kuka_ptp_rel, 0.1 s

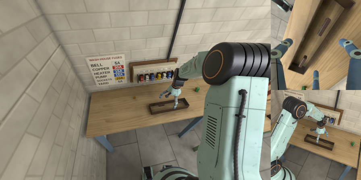R joints 10 32 100 2 41 -20, 492 -87 914, 0 0 -100, 99 15 0, 132, tips 0 -74 147, 63 37 146, -64 37 147. Torso joints 286. Base. Head -3 48. Camera 50 207 1535, 67 -3 -75, -4 -100 0

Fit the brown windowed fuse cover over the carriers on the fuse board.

PTP_REL {A1 0.00, A2 0.46, A3 0.03, A4 0.02, A5 -0.48, A6 -0.02}
GRIP(131.9)
